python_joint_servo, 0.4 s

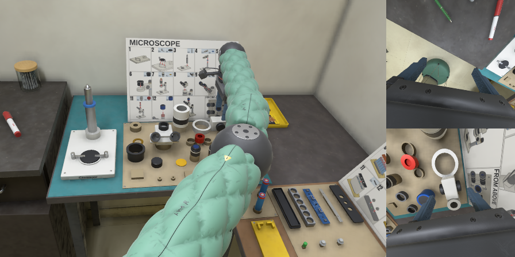R joints 90 30 -91 34 92 -89 -100, 1069 -477 80, -1 1 -100, 97 24 -1, 78. L joints 90 53 -71 117 -82 106 -85, 672 238 254, 0 0 -100, 50 -87 0, 110. Torso joints 563. Camera 118 -381 680, 81 0 -59, 7 -99 10
right.servo_j([1.570, 0.518, -1.597, 0.591, 1.600, -1.555, -1.737])
right.gripper.move(0.078)
left.servo_j([1.573, 0.928, -1.244, 2.041, -1.429, 1.856, -1.490])
left.gripper.move(0.110)
torso.move(0.563)

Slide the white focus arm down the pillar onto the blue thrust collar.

right.servo_j([1.563, 0.523, -1.595, 0.603, 1.593, -1.540, -1.730])
